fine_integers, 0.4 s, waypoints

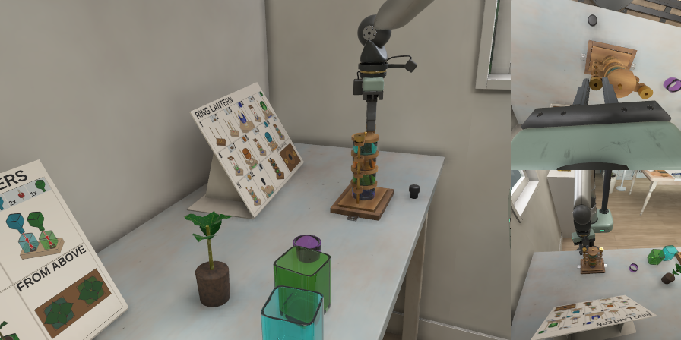R 463 -44 196, 0 0 -100, -26 96 0, 24. Base. Camera 211 1046 489, 45 -83 -34, -89 -46 -6
46287,-4388,19611,-4168,31106,2,2373,0,0,0

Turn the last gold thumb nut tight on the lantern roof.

46290,-4388,19611,-3992,31131,4,3668,1,9,0
